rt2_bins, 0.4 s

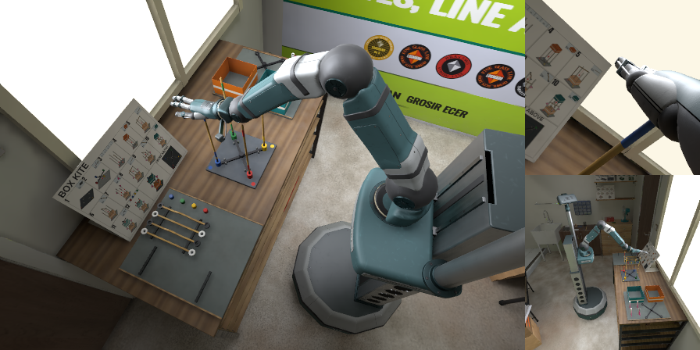R 704 -150 259, 36 -10 -93, 90 -23 37, 30, tips 55 103 74, 27 143 97, 4 153 102. Base. Camera 293 413 1076, 16 -45 -88, -96 -27 -3

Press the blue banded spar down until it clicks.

0 126 121 157 128 129 126 176 128 128 128 128 128 128 128 128 128 128 128 128
